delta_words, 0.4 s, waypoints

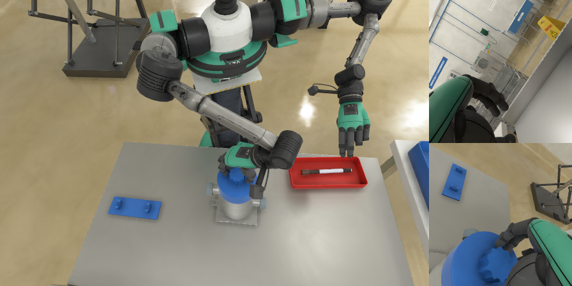R 16 610 286, 1 100 0, -87 1 49, 54, tips 14 12 124, 24 81 125, 6 81 125, -10 40 66, -22 39 60. L 342 620 361, 15 82 -56, 37 48 80, 32, tips 15 -23 125, 24 -70 125, 6 -70 125, -10 -40 66, -22 -39 59. Base. Camera 870, -7 83 55, 100 8 0

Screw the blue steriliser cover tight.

R near 1 ccw 52 close 1t499499500i501500500m500500500r500500500l500500500 L right 0 tipaway 0 open 1t500500500m500500500r500500499l500500500 B500500500
